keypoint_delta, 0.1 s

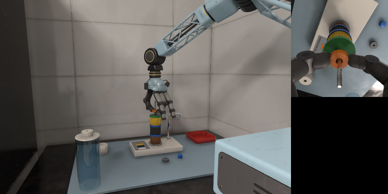R 48 206 957, 0 100 0, 61 0 -79, 25, tips 0 -26 157, 30 99 175, 0 22 160, -30 95 176. Camera 415, 0 13 99, 100 1 0

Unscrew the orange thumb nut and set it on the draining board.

R500491500509500488491500512t500507497i500500500m500487494r500500500
